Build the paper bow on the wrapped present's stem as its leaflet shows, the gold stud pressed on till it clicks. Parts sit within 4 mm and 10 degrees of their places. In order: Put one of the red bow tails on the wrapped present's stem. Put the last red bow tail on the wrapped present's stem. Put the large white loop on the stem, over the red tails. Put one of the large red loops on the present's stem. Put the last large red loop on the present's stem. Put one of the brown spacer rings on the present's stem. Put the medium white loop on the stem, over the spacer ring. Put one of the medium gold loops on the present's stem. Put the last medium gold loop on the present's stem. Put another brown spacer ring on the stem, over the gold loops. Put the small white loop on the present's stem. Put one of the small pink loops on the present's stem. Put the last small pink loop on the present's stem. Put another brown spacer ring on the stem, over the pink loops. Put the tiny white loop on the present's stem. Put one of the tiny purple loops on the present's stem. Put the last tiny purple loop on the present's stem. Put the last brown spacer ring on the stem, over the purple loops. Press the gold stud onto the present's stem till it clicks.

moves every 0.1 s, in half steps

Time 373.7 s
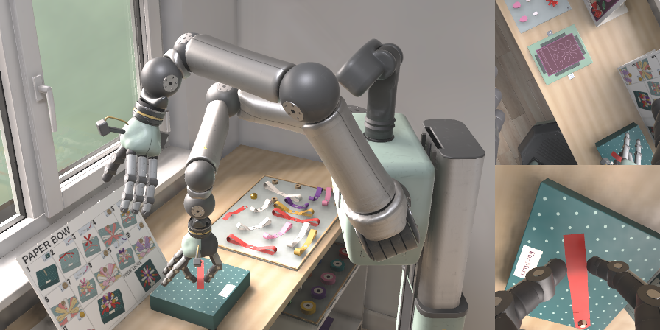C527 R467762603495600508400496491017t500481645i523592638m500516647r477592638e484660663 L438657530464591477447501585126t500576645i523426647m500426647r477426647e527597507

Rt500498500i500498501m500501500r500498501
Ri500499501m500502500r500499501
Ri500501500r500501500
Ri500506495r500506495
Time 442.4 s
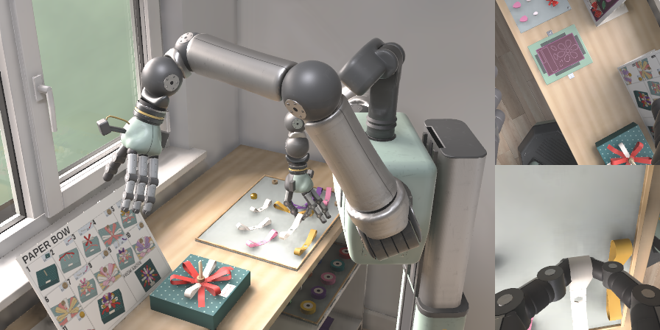C527 R538776706507598484590487458002t500492644i523588640m500511646r477591639e598667721 L439656531464590477447501585126t500576645i523426647m500426647r477426647e527596507

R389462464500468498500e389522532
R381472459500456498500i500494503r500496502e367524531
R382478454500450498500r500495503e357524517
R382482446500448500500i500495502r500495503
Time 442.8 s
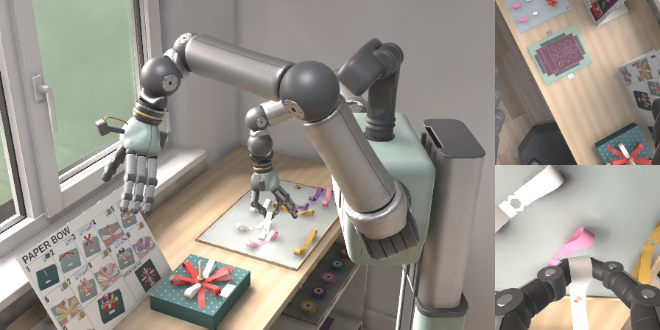C527 R511771697513598487599485491002t500492644i523581644m500511646r477586642e571672727 L438657531464590477447501585126t500576645i523426647m500426647r477426647e527597507

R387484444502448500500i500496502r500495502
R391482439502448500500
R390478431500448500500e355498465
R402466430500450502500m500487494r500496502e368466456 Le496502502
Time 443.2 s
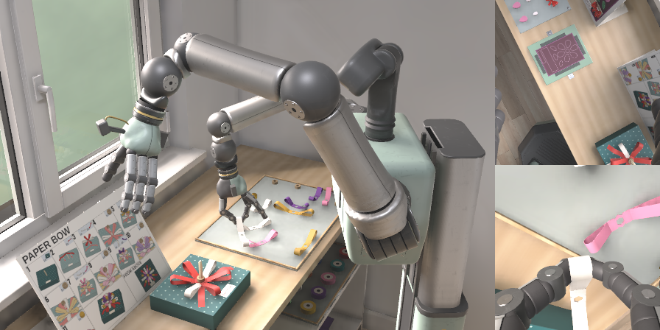C527 R490768686518598492596485524002t500492644i523578645m500511646r477581643e540675722 L438657531464590477447501585126t500576645i523426647m500426647r477426647e527596507

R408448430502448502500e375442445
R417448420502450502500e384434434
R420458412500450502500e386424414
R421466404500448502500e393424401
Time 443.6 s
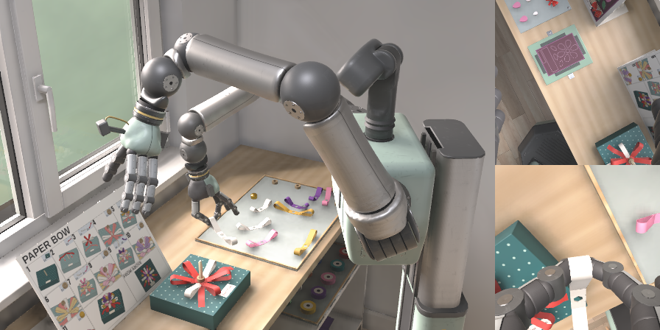C527 R468757667518598502576485563002t500492644i523578645m500511646r477578645e514661708 L438657531464590477447501585126t500576645i523426647m500426647r477426647e527597507

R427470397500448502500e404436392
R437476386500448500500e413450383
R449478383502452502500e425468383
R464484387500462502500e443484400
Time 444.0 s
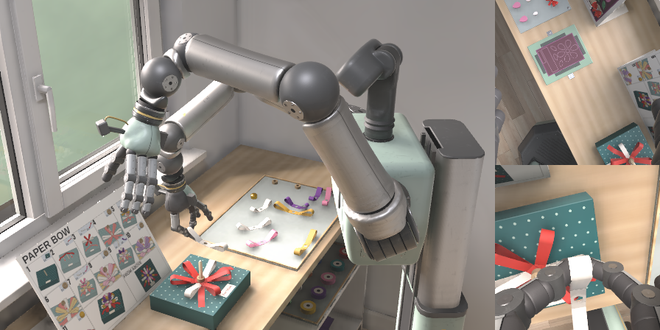C527 R454752644516598510549484586002t500492644i523578645m500511646r477578645e495649684 L438657530464591477447501585126t500576645i523426647m500426647r477426647e528596507

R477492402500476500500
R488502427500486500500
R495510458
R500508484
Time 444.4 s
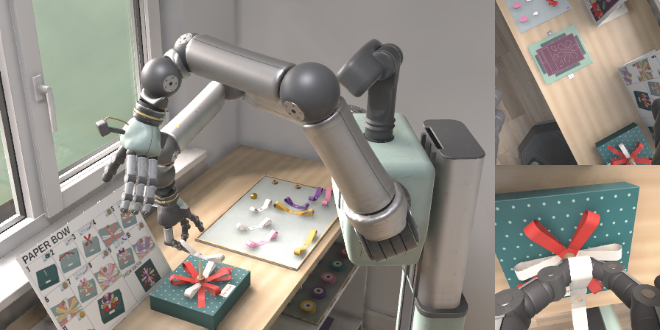C527 R452753630515598511541483590002t500492644i523578645m500511646r477578645e488649670 L438657530464591477447501585126t500576645i523426647m500426647r477426647e528596507

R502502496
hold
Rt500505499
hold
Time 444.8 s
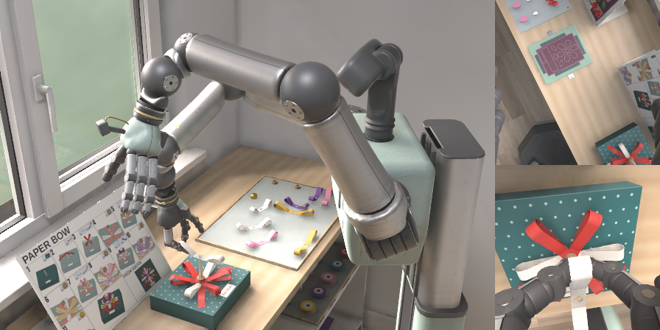C527 R452753630515598511541484590002t500492644i523578645m500511646r477578645e488650670 L438657530464591477447501585126t500576645i523426647m500426647r477426647e528596507

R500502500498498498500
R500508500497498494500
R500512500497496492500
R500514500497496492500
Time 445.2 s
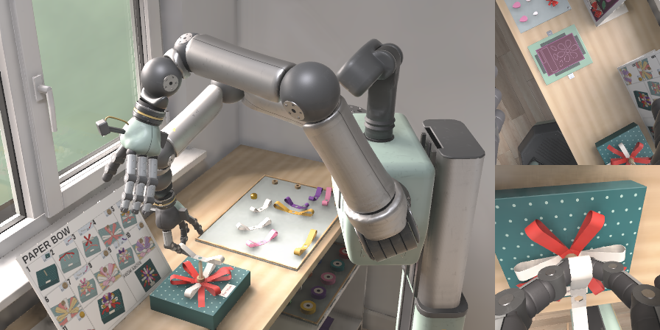C527 R451755630519598509538484591002t500492644i523578645m500511646r477578645e487651668 L438657530464591477447501585126t500576645i523426647m500426647r477426647e528596507

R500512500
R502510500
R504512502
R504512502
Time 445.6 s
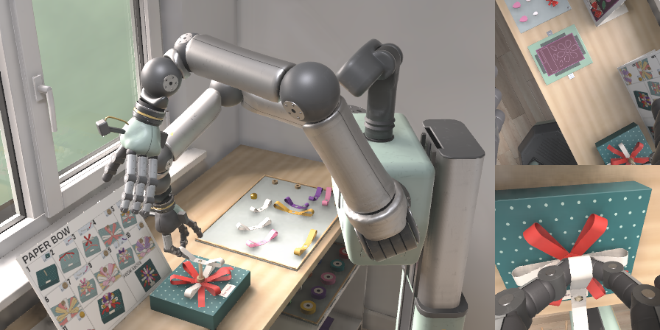C527 R451758630520598509538484591002t500492644i523578645m500511646r477578645e487653668 L438657530464591477447501585126t500576645i523426647m500426647r477426647e528596507

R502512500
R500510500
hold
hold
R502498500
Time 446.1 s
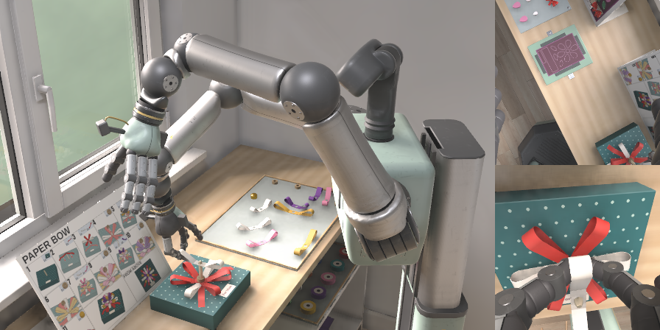C527 R451760630520598509538484591002t500492644i523578645m500511646r477578645e486655667 L438657530464591477447501585126t500576645i523426647m500426647r477426647e528596507

hold
Rt500503499m500488495
Rt500501499m500496498
R502502500t500499500m500501500
R502508500
R502514500t500499500m500501500
